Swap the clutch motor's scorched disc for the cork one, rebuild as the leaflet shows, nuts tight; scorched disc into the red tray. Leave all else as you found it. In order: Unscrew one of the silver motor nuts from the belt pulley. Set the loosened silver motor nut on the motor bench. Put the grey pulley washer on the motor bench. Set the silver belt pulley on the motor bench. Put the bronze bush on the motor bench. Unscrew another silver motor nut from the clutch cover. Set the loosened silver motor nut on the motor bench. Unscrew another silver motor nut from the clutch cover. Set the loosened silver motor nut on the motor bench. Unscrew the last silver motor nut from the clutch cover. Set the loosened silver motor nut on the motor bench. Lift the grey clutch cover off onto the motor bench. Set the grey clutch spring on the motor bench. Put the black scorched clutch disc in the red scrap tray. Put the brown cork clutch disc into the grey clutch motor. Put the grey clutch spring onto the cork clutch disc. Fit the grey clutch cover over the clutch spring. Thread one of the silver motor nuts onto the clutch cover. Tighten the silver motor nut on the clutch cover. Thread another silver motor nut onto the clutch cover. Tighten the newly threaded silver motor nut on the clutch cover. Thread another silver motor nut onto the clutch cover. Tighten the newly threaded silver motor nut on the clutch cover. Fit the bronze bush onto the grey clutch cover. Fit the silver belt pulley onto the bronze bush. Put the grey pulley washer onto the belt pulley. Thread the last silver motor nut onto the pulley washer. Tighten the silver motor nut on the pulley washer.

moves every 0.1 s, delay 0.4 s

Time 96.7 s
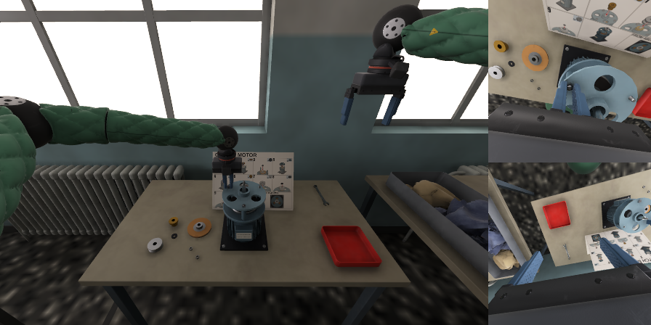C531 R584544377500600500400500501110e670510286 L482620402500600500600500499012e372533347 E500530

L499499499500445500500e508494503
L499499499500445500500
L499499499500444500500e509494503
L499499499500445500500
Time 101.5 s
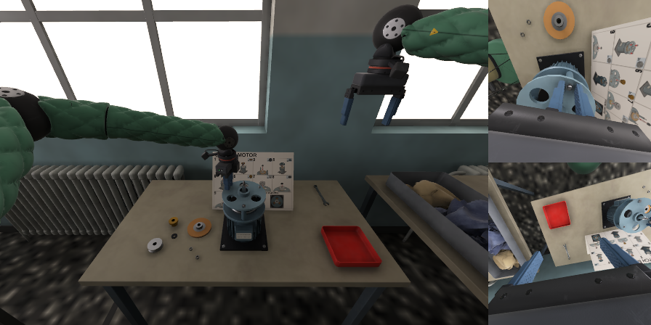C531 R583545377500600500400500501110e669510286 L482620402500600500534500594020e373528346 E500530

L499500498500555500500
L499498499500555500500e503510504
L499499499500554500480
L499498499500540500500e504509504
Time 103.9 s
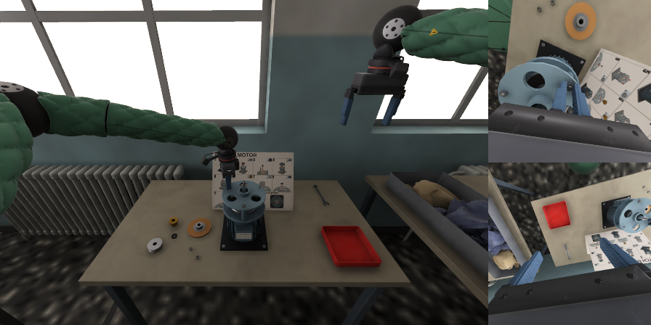C531 R584545377500600500400500501110e669510286 L482620402500600500473500596012e374526346 E500530

L499499499501445500500
L499499499501446500500e511491502
L499499499500446500500
L499499499500446500500e512491503
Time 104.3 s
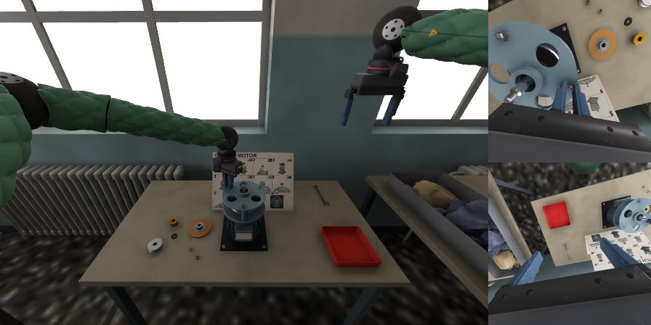C531 R583545377500600500400500501110e669510286 L482621402500600500416500554012e376521346 E500530

L499499499500446500500e513489502
L499499499501446500500
L499499499501446500500e514489502
L499499498500446500500
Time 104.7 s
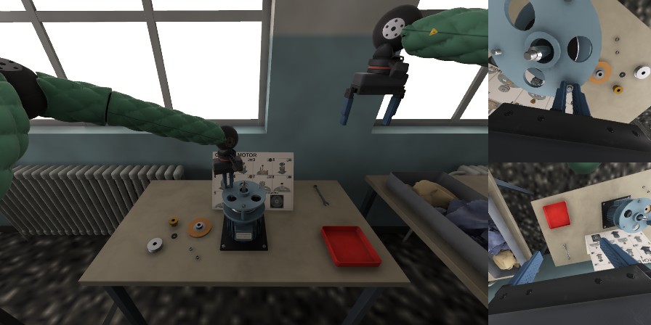C531 R583545377500600500400500501110e669510286 L482620402500600500407500464012e379515345 E500530

L499499499500457500500e514491502
L499499499500479500500
hold
hold
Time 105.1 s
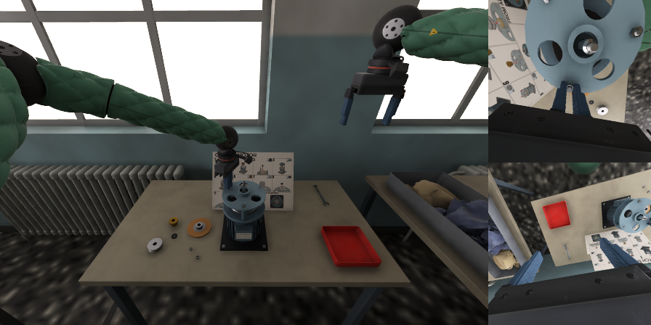C531 R583545377500600500400500501110e669510286 L482620402500600500465500407012e383508344 E500530

L499499499501500500510
L499499499501500500508
hold
hold
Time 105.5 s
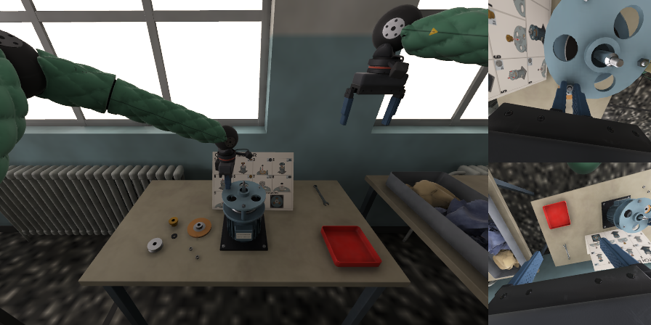C531 R583544377500600500400500501110e669510286 L481620402500600500493500400012e386504344 E500530

L499498499500503500500
L499498498500521500500
L499499498500542500500e494520507
L499499499500552500500
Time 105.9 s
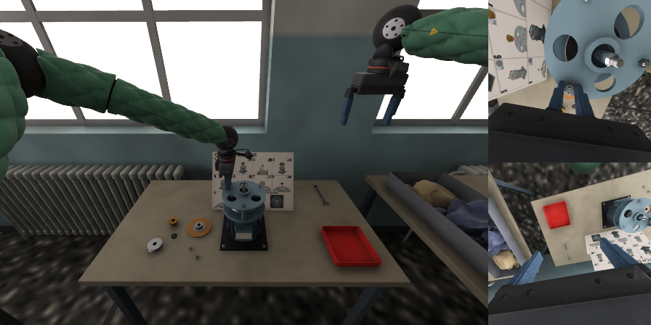C531 R583544377500600500400500501110e669510286 L481620402500600500493500400020e386504344 E500530

L499499499500554500500e494522507
L499499499500554500500
L500498499500555500500e497520506
L499499499500555500500
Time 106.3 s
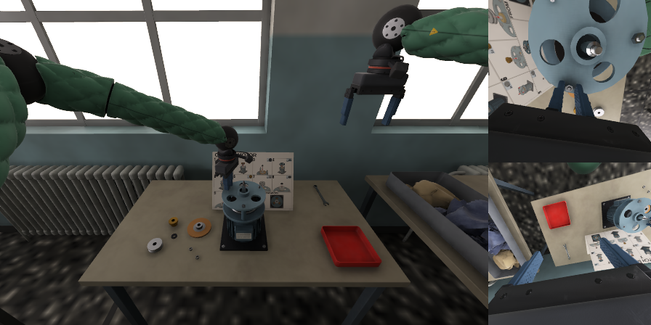C531 R583545377500600500400500501110e669510286 L482620402500600500452500412020e383507344 E500530

L499499499500553500500e499518506
L499499499500554500500
L499499499500555500500e498517505
L498499499500553500500
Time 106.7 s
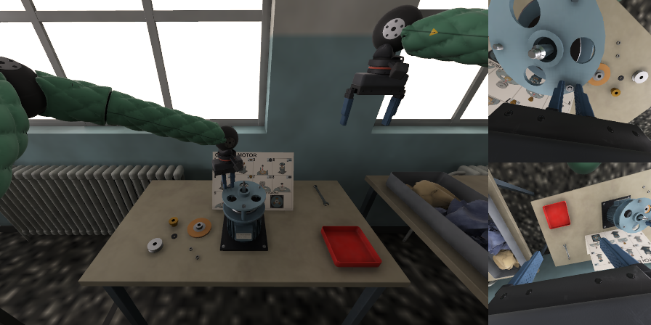C531 R583545377500600500400500501110e669510286 L482620402500600500403500477020e379514345 E500530

L499498499500553500500e501515505
L499499498500553500500
L499498499500554500500e501515505
L499499499500554500500
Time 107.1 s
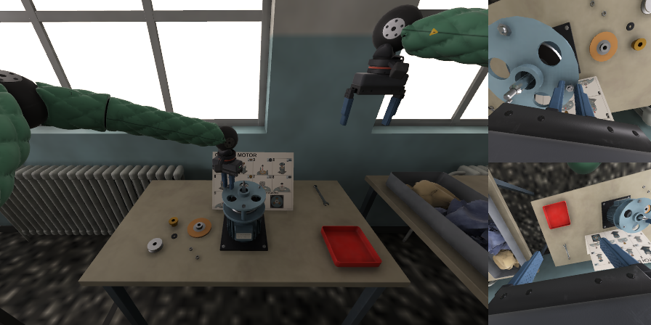C531 R583545377500600500400500501110e669510286 L482620402500600500417500556020e376521346 E500530

L499499499501554500500e502513505
L499499499501554500500
L499499499500555500500e504512505
L499500498500554500500
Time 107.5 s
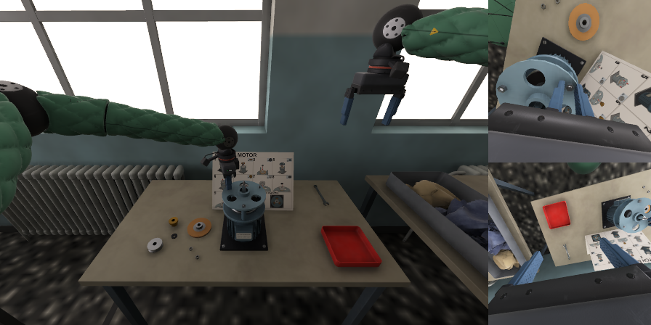C531 R583544377500600500400500501110e669510286 L482620402500600500475501597020e374525346 E500530

L500497499500555500500e502512504
L499498499500554500500
L499499499500553500500e503511504
L498500498500555500500
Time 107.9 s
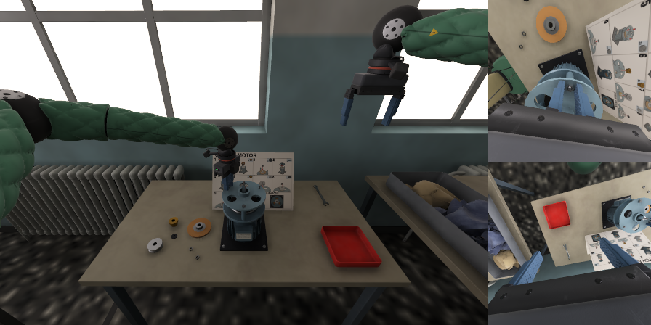C531 R584545377500600500400500501110e670510286 L482621402500600499563500578020e373530347 E500530

L499498499501555500500e503511504
L499499499501554500480e504508504
L500499499500538500500
L499499499500515500500
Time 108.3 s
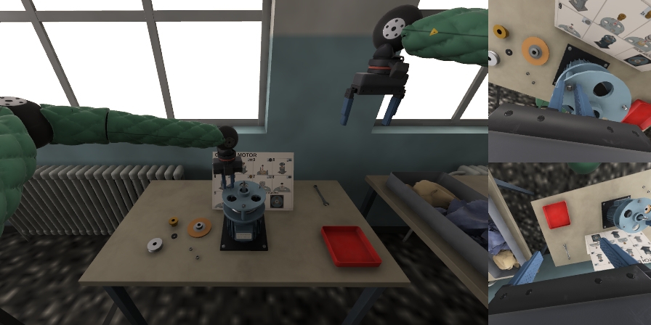C531 R583544377500600500400500501110e669510286 L482620402500600499600500506020e372533347 E500530

hold
hold
L499498499500483499500
L499498499500461499500e506499503
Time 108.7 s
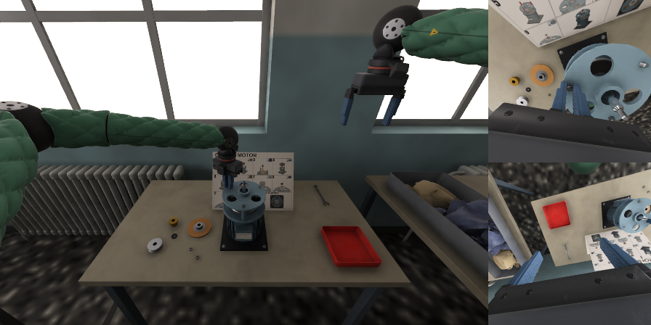C531 R584545377500600500400500501110e670510286 L482621402499600500584501446013e371536347 E500530

L499498499500449500500
L499498499500446500500e509496504
L499498499500446500500
L499498499500445500500e507496503
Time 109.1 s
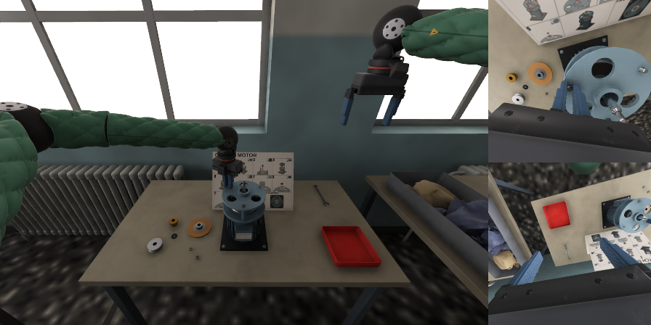C531 R584545377500600500400500501110e669510286 L482620402500600500588500453012e371536347 E500530

L499498499500446500500
L499498499500445500500e508495503
L499498499500445500500
L499498499500445500500e508494503
